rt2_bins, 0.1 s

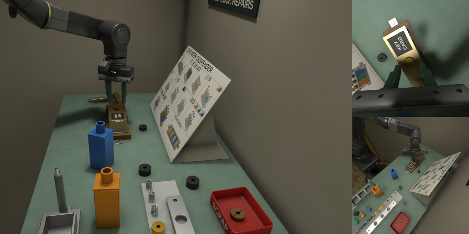R 593 287 108, 0 0 -100, -92 38 0, 41. Camera 551 -613 498, 25 86 -45, 97 -24 8

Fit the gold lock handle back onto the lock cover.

0 128 143 134 126 129 161 166
